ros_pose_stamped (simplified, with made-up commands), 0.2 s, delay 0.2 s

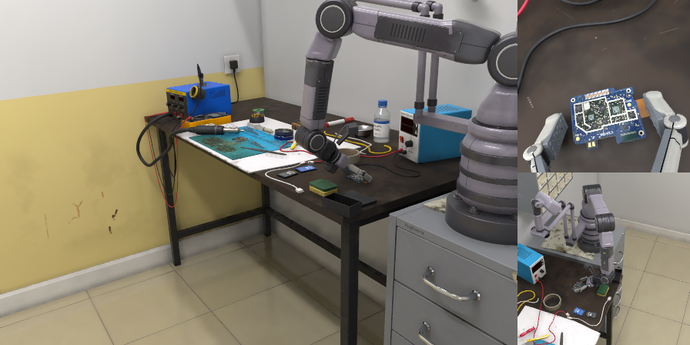R 64 -359 764, -77 0 -64, 0 100 -1, 67. Camera 897 554 1208, -47 -82 -33, -85 52 -5
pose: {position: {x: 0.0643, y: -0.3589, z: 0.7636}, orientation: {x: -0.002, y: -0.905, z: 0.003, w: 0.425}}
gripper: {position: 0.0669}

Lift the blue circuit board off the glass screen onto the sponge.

pose: {position: {x: 0.0642, y: -0.3597, z: 0.7639}, orientation: {x: -0.002, y: -0.906, z: 0.003, w: 0.424}}
gripper: {position: 0.0179}
